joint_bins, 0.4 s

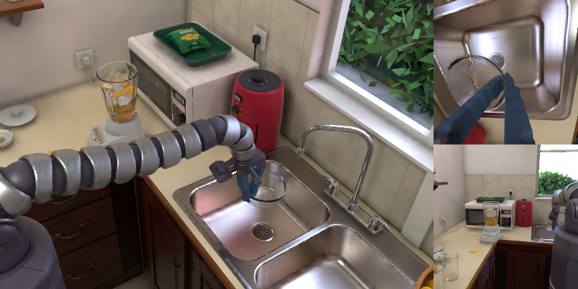R joints 38 35 4 -5 2 28 -91, 597 -544 972, 11 -12 -99, -70 69 -17, 6. Torso joints 407. Camera -550 -627 2133, 76 13 -63, 20 -98 4

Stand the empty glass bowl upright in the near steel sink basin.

125 132 130 122 131 132 127 0 122
